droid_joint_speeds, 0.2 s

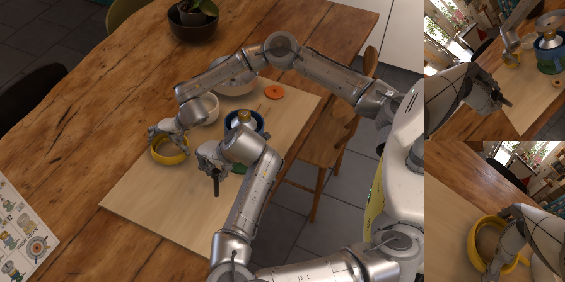R joints 92 46 -112 65 -102 40 -113, 796 -250 43, 0 0 -100, 97 -26 0, 104, tips 7 -26 125, 25 118 131, 6 120 131, -11 116 130. L joints 86 54 -59 131 72 -82 68, 549 32 304, 0 0 -100, -87 50 0, 20, tips 15 -30 134, 26 -67 135, 7 -66 135, -11 -47 60. Torso joints 643. Base. Camera 314 924 1396, 18 -67 -72, -97 -25 -1

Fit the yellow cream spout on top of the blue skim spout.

[0.00, 0.00, 0.00, 0.00, 0.00, 0.00, 0.00, 0.00, -0.005, 0.005, 0.006, 0.000, -0.005, 0.000, -0.004, -0.006, 0.000, -0.002, -0.006, 0.000, 0.00, 0.00, 0.00, 0.00, 0.00, 0.00, 0.00, 0.96, 0.000, 0.000, 0.000, 0.000, 0.000, 0.000, 0.000, 0.000, 0.000, 0.000, 0.000, 0.000, 0.000, 0.000, 0.000, 0.00]
